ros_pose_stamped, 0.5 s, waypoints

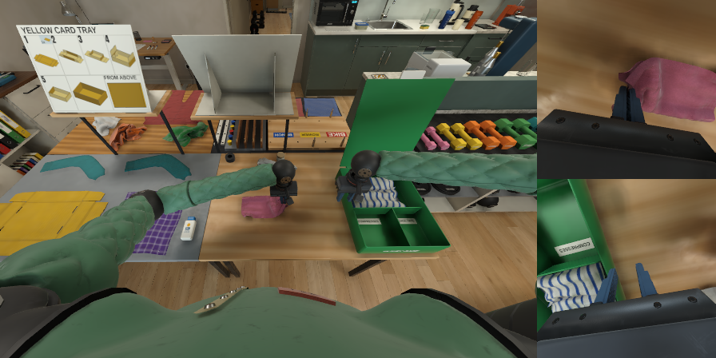R 524 -313 132, 0 0 -100, 0 100 0, 33. L 559 -71 55, 0 -7 -100, 0 100 -7, 3. Base. Head 0 52. Camera 137 -4 763, 61 0 -79, 0 -100 0
right_pose: {position: {x: 0.5237, y: -0.3125, z: 0.1323}, orientation: {x: -0.001, y: -1.000, z: -0.001, w: 0.001}}
right_gripper: {position: 0.0328}
left_pose: {position: {x: 0.5586, y: -0.0706, z: 0.0548}, orientation: {x: 0.002, y: 0.999, z: -0.034, w: 0.001}}
left_gripper: {position: 0.0031}
base: {forward: 0.0000, left: 0.0000, turn_left: 0.000}
head: {pan: 0.002, tilt: 0.906}

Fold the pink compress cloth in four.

right_pose: {position: {x: 0.5240, y: -0.3125, z: 0.1324}, orientation: {x: -0.001, y: -1.000, z: -0.001, w: 0.001}}
left_pose: {position: {x: 0.5578, y: -0.0415, z: 0.0889}, orientation: {x: 0.002, y: 0.996, z: -0.087, w: 0.001}}
left_gripper: {position: 0.0049}
head: {pan: 0.000, tilt: 0.905}
